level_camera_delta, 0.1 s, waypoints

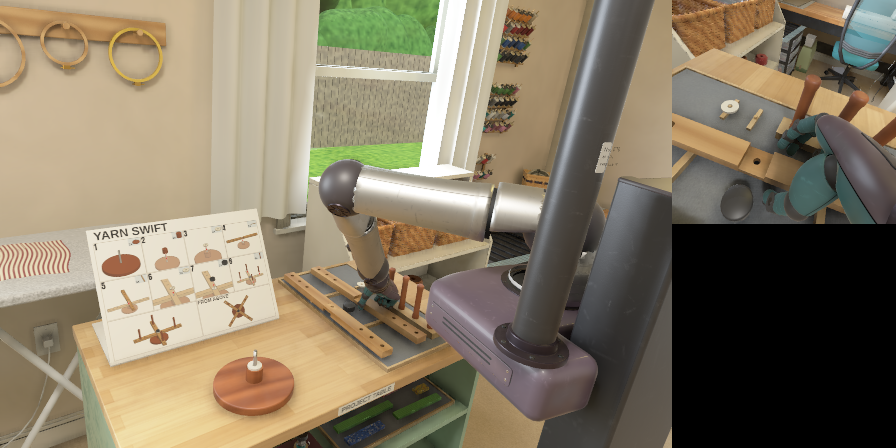R 159 665 1183, -26 91 33, 78 0 63, 52, tips 15 13 124, 23 81 125, 6 80 125, -10 40 66, -21 40 59. Camera 1479, 3 35 94, 100 -9 0

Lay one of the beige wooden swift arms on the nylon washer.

R499502499499501500499t500500501i500500500m500499500r500500500l499500499
